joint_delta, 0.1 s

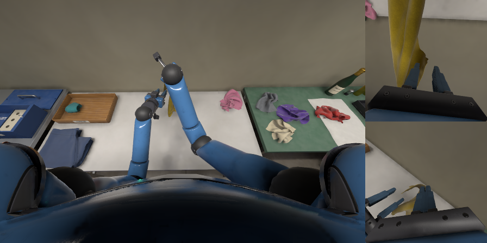R joints -34 34 108 -19 -92 151, 637 67 427, 78 13 -61, 53 -65 55, 2. L joints -7 0 122 9 -52 -8, 609 125 322, 92 -24 -33, 25 97 0, 34. Torso joints 752. Base. Head 0 60. Camera 97 0 861, 50 0 -87, 0 -100 0

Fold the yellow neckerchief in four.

R500500500500500500499 L497516477497507501500 B500500500
